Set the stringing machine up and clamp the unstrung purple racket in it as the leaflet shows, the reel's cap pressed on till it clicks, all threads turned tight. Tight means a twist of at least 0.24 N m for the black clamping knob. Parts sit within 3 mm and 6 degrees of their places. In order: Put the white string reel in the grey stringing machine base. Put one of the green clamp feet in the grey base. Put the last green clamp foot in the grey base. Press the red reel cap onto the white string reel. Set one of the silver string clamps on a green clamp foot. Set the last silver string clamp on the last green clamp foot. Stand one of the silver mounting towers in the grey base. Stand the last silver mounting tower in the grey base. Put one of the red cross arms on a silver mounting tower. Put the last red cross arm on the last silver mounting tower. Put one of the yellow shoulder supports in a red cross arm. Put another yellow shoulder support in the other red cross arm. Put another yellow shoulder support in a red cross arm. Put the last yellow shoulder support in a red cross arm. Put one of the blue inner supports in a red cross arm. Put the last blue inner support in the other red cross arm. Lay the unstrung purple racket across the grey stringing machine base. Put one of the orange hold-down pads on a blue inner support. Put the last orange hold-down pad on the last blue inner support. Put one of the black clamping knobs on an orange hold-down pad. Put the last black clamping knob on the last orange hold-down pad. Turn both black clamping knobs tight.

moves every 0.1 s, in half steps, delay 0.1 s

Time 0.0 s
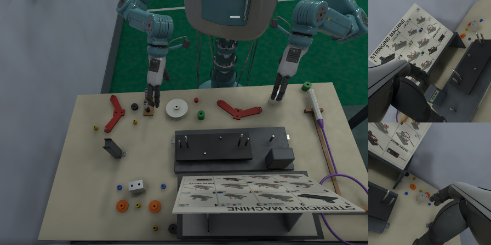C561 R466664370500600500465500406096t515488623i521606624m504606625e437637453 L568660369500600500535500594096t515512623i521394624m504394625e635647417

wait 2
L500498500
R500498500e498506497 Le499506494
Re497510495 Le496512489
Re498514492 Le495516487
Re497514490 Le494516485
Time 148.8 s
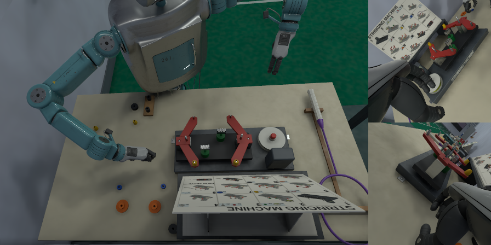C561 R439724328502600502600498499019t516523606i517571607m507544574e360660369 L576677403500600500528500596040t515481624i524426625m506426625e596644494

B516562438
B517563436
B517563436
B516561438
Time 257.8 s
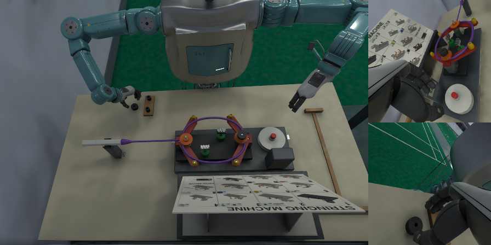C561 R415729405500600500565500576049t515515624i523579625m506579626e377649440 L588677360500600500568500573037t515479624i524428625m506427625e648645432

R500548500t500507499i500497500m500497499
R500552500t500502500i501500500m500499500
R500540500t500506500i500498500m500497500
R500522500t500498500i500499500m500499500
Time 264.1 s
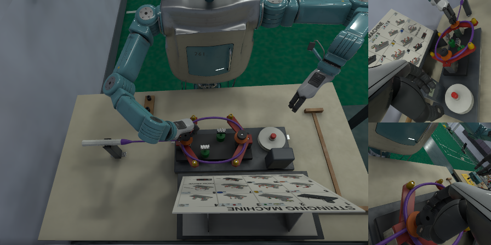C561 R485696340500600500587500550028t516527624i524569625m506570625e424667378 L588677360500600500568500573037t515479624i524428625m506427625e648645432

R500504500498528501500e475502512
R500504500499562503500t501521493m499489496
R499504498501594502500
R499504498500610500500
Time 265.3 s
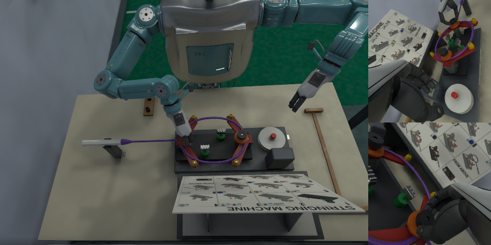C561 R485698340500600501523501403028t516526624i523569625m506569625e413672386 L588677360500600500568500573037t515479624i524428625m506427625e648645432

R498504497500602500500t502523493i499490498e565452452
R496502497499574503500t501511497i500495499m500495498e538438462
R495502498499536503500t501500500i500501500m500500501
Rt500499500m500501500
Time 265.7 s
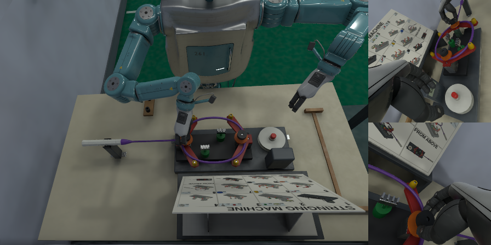C561 R485698340501600500456500410028t515526624i524568625m506569624e426666377 L588677360500600500568500573037t515479624i524428625m506427625e648645432

Rt500499500i499502500m500502500
Rt500499500i500503500m500503500
R499502498t500498500i500504500m500504500
Rt500496500i500505500m500504500
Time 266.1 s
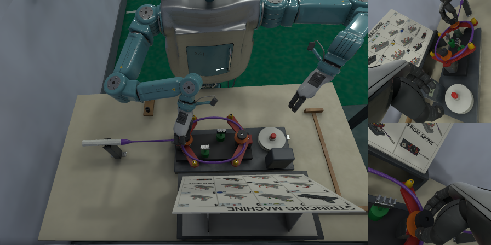C561 R485698340500600500452500412034t516522624i523570625m506571625e427664377 L588677360500600500568500573037t515479624i524428625m506427625e648645432

Rt499495500
hold
Rt500499500m500501500
hold
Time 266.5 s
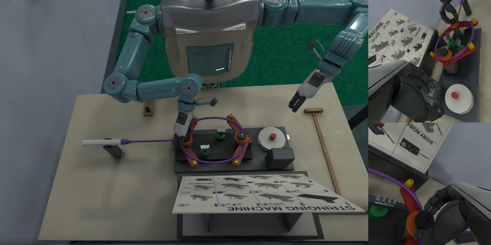C561 R485698339500600500452500412043t515517624i523575625m507575625e427665377 L588677360500600500568500573037t515479624i524428625m506427625e648645432

Rt500501500
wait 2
R498474501500494500500e491464496 L473508488500490500500t500503500i500497500m500497500
R495450503500486500500e479436496 L443514477500478500500t500504500i500496500
R481446506500478500500e461444508 L423520470500470500500m500497500
R468460513500470500500e444468522 L417522466500468500500
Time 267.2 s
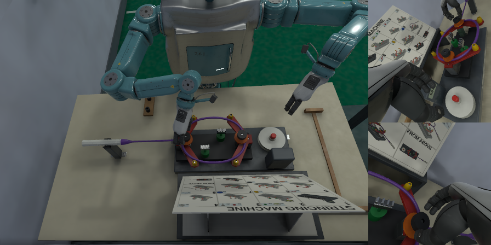C561 R484693340500600500456500410042t515518624i523575625m507575625e425658376 L583679357500600500562500578041t515481624i524425626m506425625e647645427

R458472519500464500500 L412522467500466500500
R452482520502462499500 L412522467498464501500
R450486521502464499500 L411522465498464501500
R450488521500464500500 L413522464500466500500
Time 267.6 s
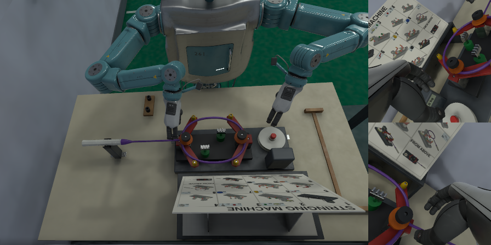C561 R476686343500600500480500402042t515518624i523575625m507575625e411653383 L565683350500600500541500591044t515483624i524424626m506424625e639645407

R450488521500464500500 L416520465500466500500
R450488521500464500500 L418520468498468501500e416504419
R448488522502464499500 L430520473498472501500e423500436
R448488522502464499500 L444514478500478500500
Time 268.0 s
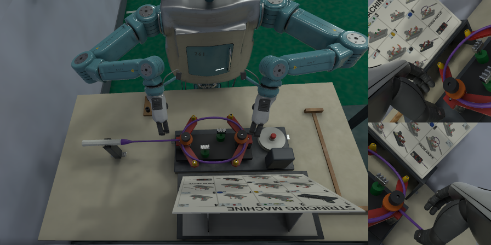C561 R466684348499600500506500400042t515518624i523575625m507575625e396652395 L547688342500600500518500598044t515483624i524424626m506424625e622647387

R451488523500464500500 L468508488500488500500
R451488523500464500500 L488502495
R451488523502464499500
R450490521502464499500
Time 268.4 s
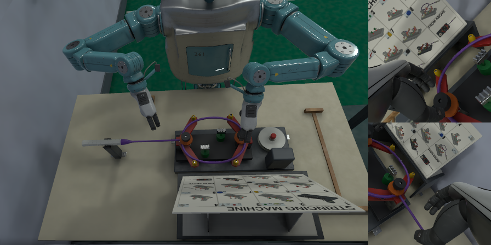C561 R455681352499600500532500405042t515518624i523575625m507575625e385651411 L539690339500600500508500600044t515483624i524424626m506424625e613647381

R449490519500464500500
R448488522500464500500
R450488521500464500500
R453488519500468500500
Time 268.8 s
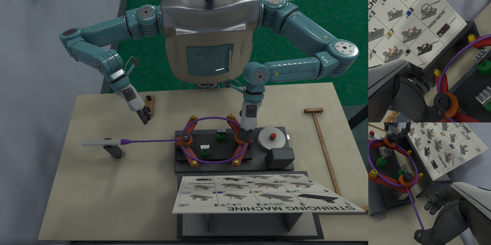C561 R444679357500600500556500417042t515518624i523575625m507575625e380648425 L539690339500600500508500600044t515483624i524424626m506424625e613647381

R470494512500480500500
hold
hold
hold
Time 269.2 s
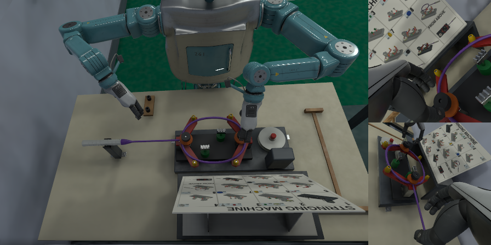C561 R438677360500600500568499427042t515518624i523575625m507575625e378647432 L539690339500600500508500600044t515483624i524424626m506424625e613647381

R515504494500484500500i501501500m500501500
R528506489500468500500
R535510485501462502500
R534510483500462500500e514508451
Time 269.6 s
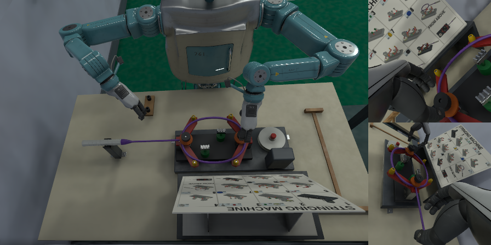C561 R441678359500600500576500435043t515518624i524576625m507576625e379648428 L539690339500600500508500600044t515483624i524424626m506424625e613647381

R535510485500460500500e515506453
R533508486500460500500
R533510486500462500500
R534510483500462500500
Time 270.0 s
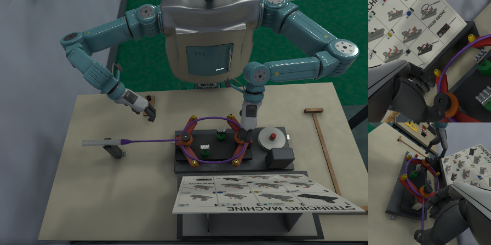C561 R448680356500600500591500459043t515518624i524576625m507576625e383650417 L539690339500600500508500600044t515483624i524424626m506424625e613647381

R535508485500462500500
R535508485500462500500
R533510486500462500500
R533510486500462500500
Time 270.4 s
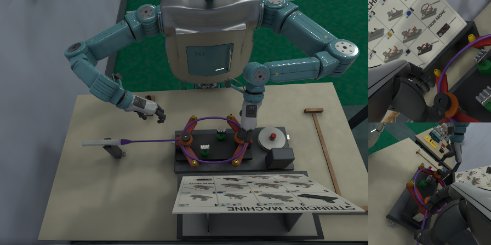C561 R455682352500600500599500486043t515518624i524576625m507576625e389653406 L539690339500600500508500600044t515483624i524424626m506424625e613647381

R533510486498462501500
R535510485498462501500
R535508485500462500500
R535508485500462500500
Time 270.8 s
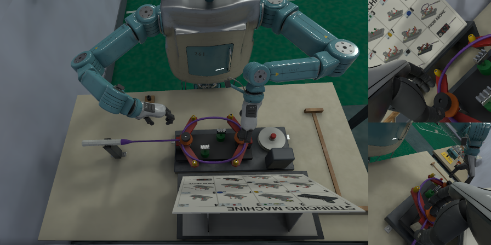C561 R463684349500600500599500514043t515518624i524576625m507576625e397655396 L539690339500600500508500600044t515483624i524424626m506424625e613647381

R533510486500462500500
R533510486500462500500
R535508485500462500500e553494459
R535508485498462501500
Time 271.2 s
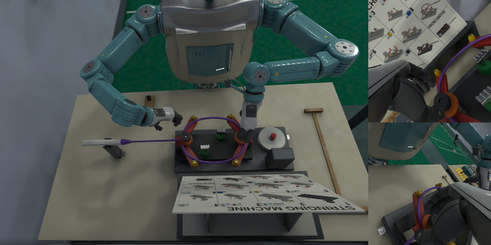C561 R470686346500600500591500541043t515518624i524576625m507576625e407657386 L539690339500600500508500600044t515483624i524424626m506424625e613647381

R535510485498462501500
R535510485500462500500
R533510486500462500500
R533510486498462501500
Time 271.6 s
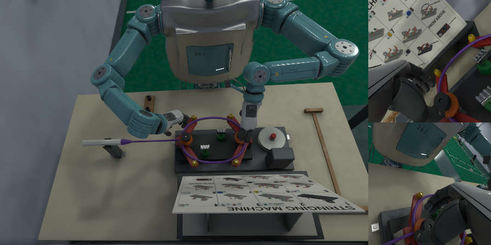C561 R477688343501600500576500565043t515518624i524576625m507576625e419656378 L539690339500600500508500600044t515483624i524424626m506424625e613647381

R535508485498462501500e566484474
R533508486500464500500e562474476
R520506491500478500500e539480487
hold
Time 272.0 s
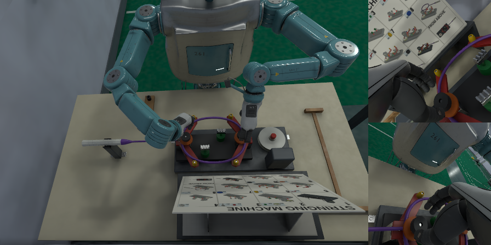C561 R484690340501600500555500583043t515518624i524576625m507576625e433653373 L539690339500600500508500600044t515483624i524424626m506424625e613647381

hold
hold
hold
R502516499 L500518500
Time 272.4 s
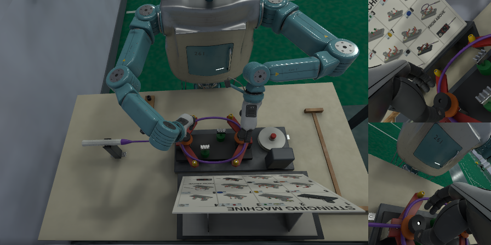C561 R485690340500600500552500585043t515518624i524576625m507576625e435652372 L539690339500600500508500600044t515483624i524424626m506424625e613647381

R500532500 L500534500
R500538500 L500538500
R500530500501496502500t500503500i500498500m500498500 L500530500t500496500i500503500m500502500
R501516502500478500500i499499500m500499500e519496494 L501518502t500494500i500505500m500505500
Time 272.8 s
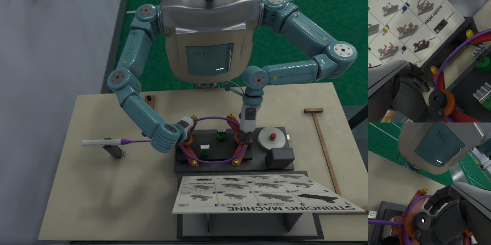C561 R485695340500600500553500585043t515518624i524576625m507576625e435655372 L539695339500600500508500600044t515483624i524424626m506424625e613650381

R501506502500462500500t501511499i499496500m500496500e531480490 L500506500498508501500i500505500
R500500500498472501500t500504500 L500500500500544500500t500495500i500505500m500505500
R500500500498496501500t500503500i500497500m500496500 L500500500500582500500t500496500i500505500m500505500
R500500500500538500500t499497500i500497500m500496500 L502500499500598500500t500501500i500502500m500502500e547494535
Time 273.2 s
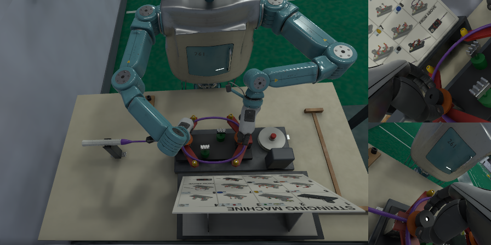C561 R485698340500600500536500593034t516524624i523573625m507573625e439653371 L539698340500600500521500598033t515477624i524429626m506429625e615651383

R500500500500576500500i501497500m500496500 L502500499501600502500t501491498i499504499m500503499e533484525
R497500499500592500500i500497500m500496500 L500498500501598502500t501480494i499509497m500508497
R498500501502594499500t500504500i500500501m500499500 L498498501499594503500t502476493i499513496m499510496
R500500500501596497500t501515497i499495499m500495498e412504540 L500498500499594503500t502479494i499512497
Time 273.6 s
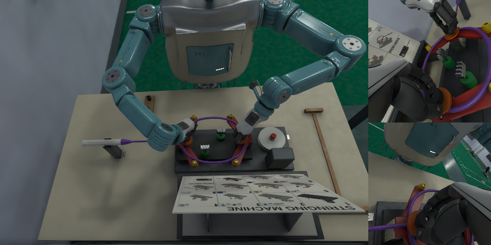C561 R485698340499600499572501569034t515521624i524570625m507570625e427654375 L539698339501600501579499561029t515475624i523430625m506431625e622650388

R499500498499600498500t502525493i499490497m499490496 L498496501498598501500i498513497m500510497
R498498501499602498500t503527491i499487496m499488495 L498496501500602500500i498513497
R500498500499602498500t503524492i498488497m499489496 L498498501500602500500t502481495m500509497
R501498502501600497500t503524493i498487497m500488496 L498498501500600500500t501483495i499511497m500508497e420502455
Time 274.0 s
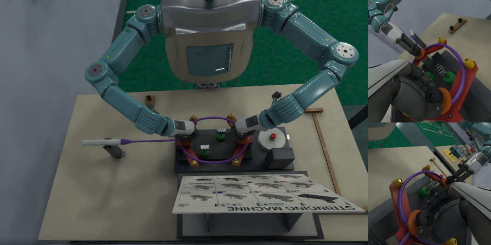C561 R485698339499600500600502505027t514526623i524569625m506568624e410654383 L539698339500600500600500495028t515474624i524431625m506432625e615654383

R501498502501596497500t503523493i498488497m500489497 L499498503500598500500t501484496i499510498m500507498
R501498502501594497500t503522493m500490497 L501498502500596500500t501485496i499509498m500506498e410482463
R501498502500596500500t503520494i498490497m500491497e500504500 L501498502499596498500t502486497
R503498501500600500500t503517496i498492498m500492498 L501498502497596499500t501489497i499507498m500504498
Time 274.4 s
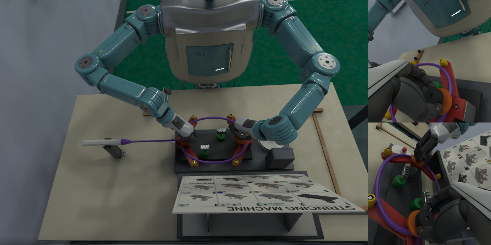C561 R485698340499600501580501440027t514526624i524569625m506567625e403651389 L539698339499600501573501431028t515475624i524431626m506432625e598653374

R502498499500604500500t503516496m500493498 L501498502499566498500t500496499i500503499m500502499
R502498499499602498500t503512497i499494499m500494498 Lt499500500i500499500m500499500
R502498499498570501500t501505499i500498500m500498499 L503498501498468497500t499500500i500498500m500498500
R502498499498528501500t500501500i500501500m500501500 L502498499499422498500t500501500i500498500m500497500e579504518
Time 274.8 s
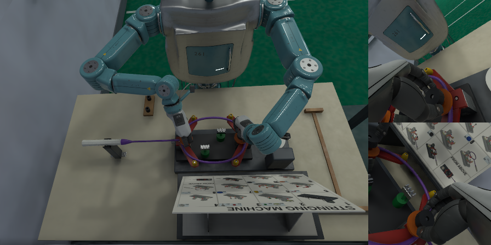C561 R485698340500600501519501402028t514525624i524569625m506567625e409653384 L539698340499600501534501406030t515477624i524431625m506432625e585651371

R502498499501470502500t500500499m500502500 L503500501500398500500t500501500i500497500m500497500
R500500500501422502500t501500500i500502500m500502500e456492532 L503500501500392500500
R498500501500400500500t501499500i500503500m500502500 L500500500500392500500
R497500499500398500500i500501500e466488529 L502500499500394500500e588490547
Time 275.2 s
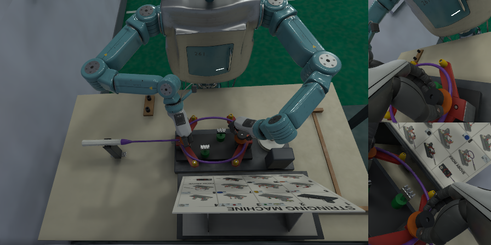C561 R486698340500600500533500406032t514522624i524570625m506570625e407653385 L539698340500600500584500445035t514478624i524428625m506428625e603653376

R499500498502400499500 L502500499501398502500
R499500498502404499500 L502500499499402503500t501501500
R499500498502408499500 L500500500499406503500
R499500498500410500500 L498500501499412503500
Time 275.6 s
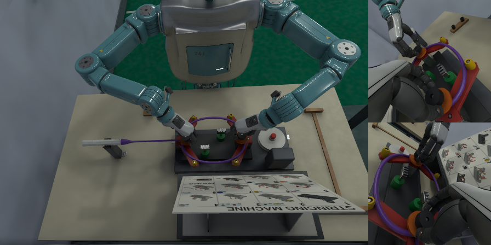C561 R485698340499600500587501451034t514522624i524571625m506571625e403652389 L540698339501600500599499516036t514478624i524427625m506428625e619650385

R500500500500412500500i500501500m500501500 L499500503499414503500
R500500500500408500500e554508461 L499500503500410500500e500516500
R502500499500404500500 L500498500500404500500
R502500499500400500500 L499500498500398500500
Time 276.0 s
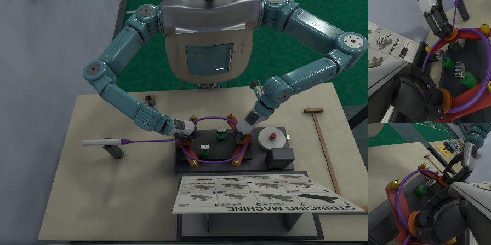C561 R485698340499600500599501514035t514522624i524572625m506572625e412655383 L539698340501600500569499572036t515479624i524427625m506428625e622648388

R500500500500396500500t501500500e595486453 L499498498498398501500t500498500i500502500m500501500
R500500500500392500500 L500500500498428501500t500495500i500505500m500504500
R500500500498394501500t501501500i500499500m500499500 L500502500500472500500t500495500i500505500
R500502500499428503500t500505500i500496500m500495500 L502504499502530499500t500499500i500502500m500501500
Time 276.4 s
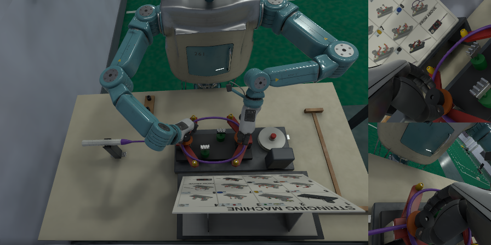C561 R485697340501600500563499578035t515522624i524572625m506572625e430653373 L539697339499600500511501599033t515478624i524429625m506429625e614650382

R500500500499474503500 L500502500501576497500t501492498i499503499m500502499
R500500500499528503500t500499500i500496500e475496505 L501500502499598498500t501483496i499507498m500506498
R499502498499570503500t500507499m500498499 L500498500498600501500t501478493i499510497m500509497e536492528
R497502499499590503500t502518495i499494498m500494497 L500498500499596503500t501480494
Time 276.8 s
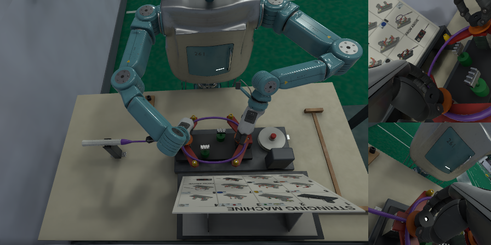C561 R486698340501600500543500590031t515523625i524569625m506568625e437652372 L539698340501600500550499587029t516475624i524431625m506431625e620650386

R497500499500592500500t503525493i499490497m500491496 L499498498501592502500t501480494i499512497m500510497
R498500501500592500500t503521494i499491498m500492497e412502540 L499498498501592502500t501481495
R498500501500596500500t504521494i499490498m500490497 L499498498500596500500t501482495i498510498m500509497
R498498501499600498500 L500498500498600501500t501483495
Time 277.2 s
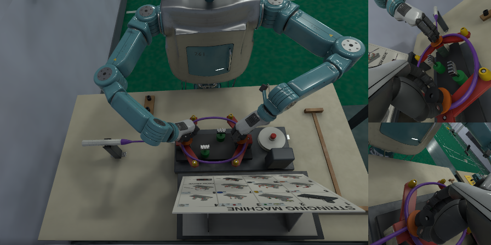C561 R485698339499600500589501546028t514525624i524569625m506568625e419654378 L539698339500600501593500536027t516474624i525432625m506431625e621651387

R498500501499602498500t504519495m499491498 L498498501500602500500t500484496i498509498m500508498
R501500502499602498500t504517496i498491498m499492498e445474540 L498498501500602500500t500486496i499508498m500507498e424504455
R501500502499598498500t503516496i498492498m499493498 L498498501500596500500
R501500502499592498500t503516496i498493498m500494498 L498498501499592498500t500486497i499507498m500506498e415486463
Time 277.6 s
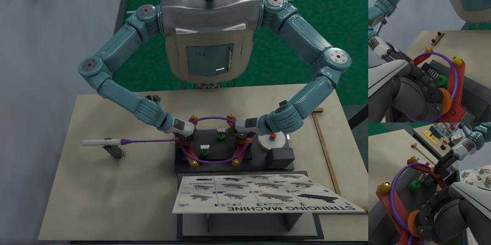C561 R485698339499600500597501475028t515525624i524569625m506567625e405651387 L539698339500600500594500465028t516474624i524431625m506431625e609654379

R501500502499592498500t503515496m500495498e494514506 L500498500499594498500t500487497
R501500502500596500500t503514497i499494499e511536491 L501498502499598498500
R503500501500602500500 L501498502499578498500
R503498501497606499500 L501498502499540498500
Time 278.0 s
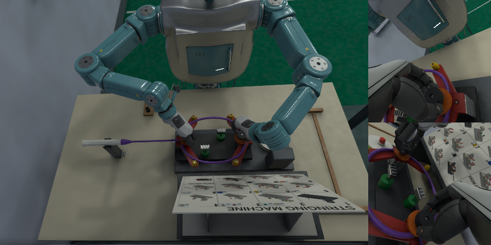C561 R485698340499600501560501420028t515525624i523569625m506568625e404651388 L539698339499600500550501414028t516475624i524432625m506432625e590652372

R503498501497584499500
R502498499497544499500
hold
hold
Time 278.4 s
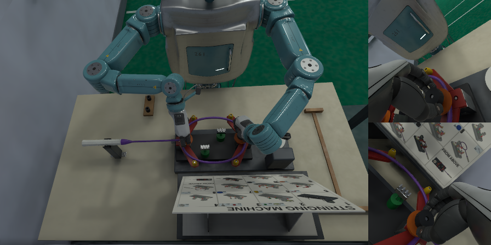C561 R485698340500600501507501400028t515525624i523569625m506567625e411653383 L539698339499600500535501406028t515475624i524432625m506432625e585651371

hold
R502498499500502500500t501507498i500497499m500498499 L500498500499502498500t500493498i500503499m500503499
R502498499500496500500t501500500i500500501m500499500 L500498500499498498500t501500500i500501500m500501500
R502500499500458500500t500499500i500501500m500501500 L500498500500460500500t500501500i500499500m500499500e539500508
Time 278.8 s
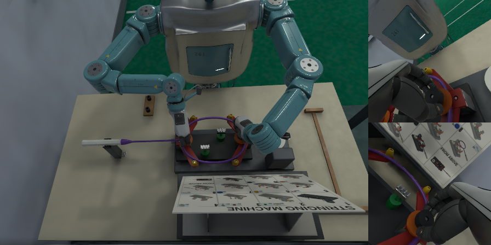C561 R485698340500600501506501400029t515524624i523569625m506568625e412653382 L539698339500600500534500406029t515476624i524431625m506432625e585651371

R503500501500418500500t500499500i500502500m500502500 L503498501500418500500t500501500i500498500m500498500
R501500502500400500500t500498500i500502499m500503500 L503500501500398500500t500502500i500498500m500497500
R500500500500398500500i500502500e468486525 L502500499501396502500e601506537
R499498498499400498500 L500500500501400502500
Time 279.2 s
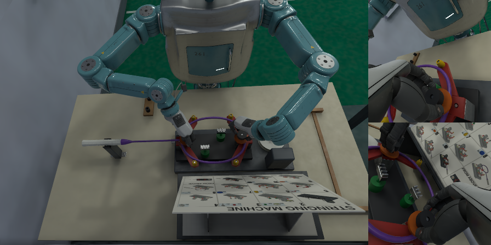C561 R485698340499600501559501419034t515522624i523571625m506571625e405653387 L539698339501600499579499439034t515478624i524429625m506429625e598653374

R499498498499404498500 L500500500501404502500
R499500498499406498500m500501500 L500502500501404502500
R501500497500404500500 L502500499499402503500i499499500e562476541
R502500499500404500500 L503498501499404503500
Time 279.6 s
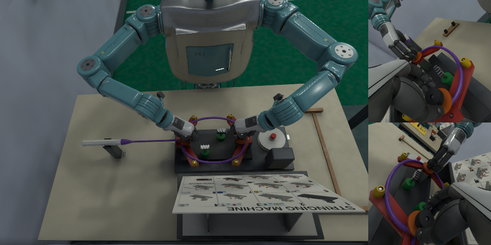C561 R485698340499600500597501476036t515521624i523572626m506571625e404653388 L539698339501600500600499505035t515479624i524429625m506428625e615652383

R501498502500408500500 L501500502499410503500
R501500502500410500500 L499502503501412502500
R500500500500408500500e577494457 L498500501501410502500e501518502
R500502500500404500500e583482460 L500498500500404500500
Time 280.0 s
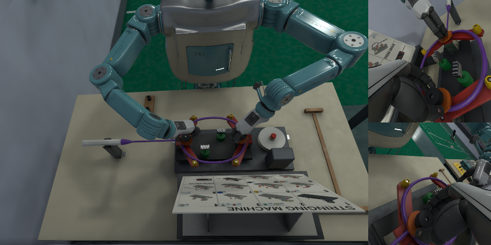C561 R485698340500600500591500542036t515521624i523572626m506572625e416656380 L539698340501600501576499565036t515479624i523428625m506428625e622646388

R500500500498400501500 L501500497498398501500e467522475
R500500500499398503500t500501500i500498500m501499500 L499498498498396501500t500499500i500501500m500501500
R499500498499426503500t500505500i500495500m501496500 L500500500500426500500t500495500i500505500m500505500
L499500498
